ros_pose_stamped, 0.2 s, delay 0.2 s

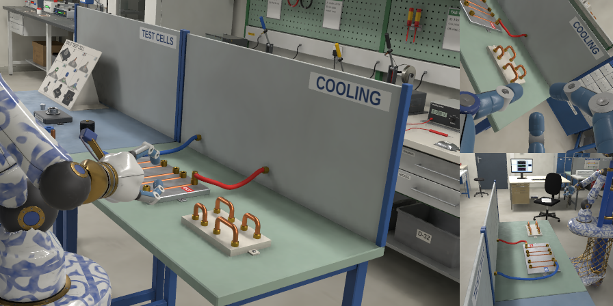R 264 -98 301, 73 65 -20, 68 -67 29, 34, tips 0 -25 146, 21 12 147, -21 12 147. Base. Camera -80 -1115 679, 43 86 -29, 90 -42 8
pose: {position: {x: 0.2641, y: -0.0976, z: 0.3010}, orientation: {x: -0.674, y: -0.383, z: -0.618, w: 0.132}}
gripper: {position: 0.0335}
thumb: {thumb_x: 0.0000, thumb_y: -0.0250, thumb_z: 0.1464}
index: {index_x: 0.0213, index_y: 0.0125, index_z: 0.1469}
middle: {middle_x: -0.0213, middle_y: 0.0125, middle_z: 0.1469}
base: {forward: 0.0000, left: 0.0000, turn_left: 0.000}

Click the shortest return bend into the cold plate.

pose: {position: {x: 0.2642, y: -0.0978, z: 0.3009}, orientation: {x: -0.674, y: -0.382, z: -0.618, w: 0.132}}
gripper: {position: 0.0342}
thumb: {thumb_x: 0.0000, thumb_y: -0.0249, thumb_z: 0.1464}
index: {index_x: 0.0215, index_y: 0.0128, index_z: 0.1470}
middle: {middle_x: -0.0216, middle_y: 0.0127, middle_z: 0.1470}
base: {forward: -0.0159, left: 0.0878, turn_left: -0.001}
